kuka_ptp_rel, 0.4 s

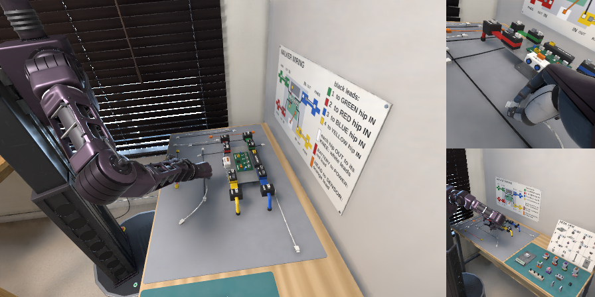R joints 3 65 -53 105 -14 -18 104, 374 -237 59, 11 39 -92, 99 -6 10, 3, tips 14 28 105, 13 48 105, 5 38 52, -8 36 47, -18 35 43. Torso joints 753. Base. Camera 150 -823 646, 40 70 -60, 84 -54 -8

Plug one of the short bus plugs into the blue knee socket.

PTP_REL {A1 13.28, A2 9.69, A3 -11.85, A4 -3.71, A5 4.42, A6 9.94, A7 -11.88}
GRIP(0.0)
SET_thumb({thumb_x -1.3, thumb_y 0.0, thumb_z 0.5})
SET_index({index_x -0.7, index_y 0.6, index_z 0.9})
